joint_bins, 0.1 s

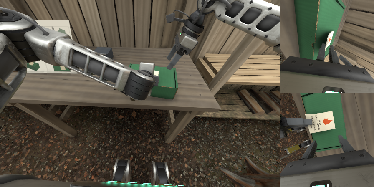R joints 95 36 -81 84 -77 86 -33, 512 -113 988, 5 33 -94, 99 -13 1, 72. L joints 100 16 -108 122 -149 83 19, 463 -24 940, 84 -19 -51, 51 -7 86, 14. Torso joints 338. Base. Head 3 48. Camera 119 4 1209, 66 3 -75, 4 -100 0

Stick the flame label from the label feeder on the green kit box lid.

127 115 125 122 123 125 133 166 132 131 133 137 134 134 129 75 128 128 128 128 128 128
